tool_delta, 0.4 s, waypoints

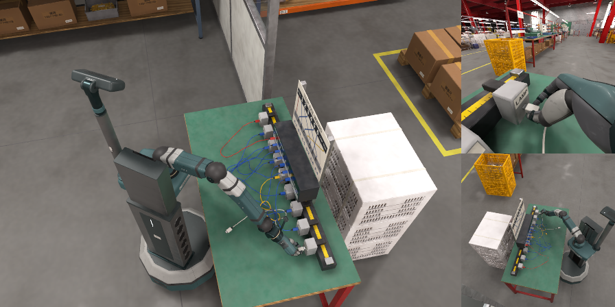R 307 1832 784, 65 74 18, 29 -2 -96, 6, tips 16 31 125, 16 60 125, 7 44 65. Base. Camera 1874, -2 80 60, 100 2 0

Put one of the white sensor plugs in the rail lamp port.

R503501503500500500494t502511497i502489497m499500499 B500500500
